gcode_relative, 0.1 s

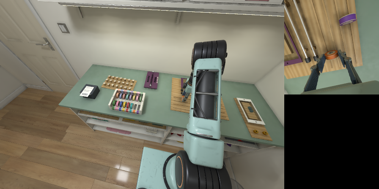R 601 -97 855, 6 0 -100, -100 0 -6, 52. Base. Camera -6 151 1564, 62 13 -78, 20 -98 0

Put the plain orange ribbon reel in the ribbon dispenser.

G91 G1 X-0.2 Y0.0 Z14.9 A0.0 B0.0 C0.0 S42.0
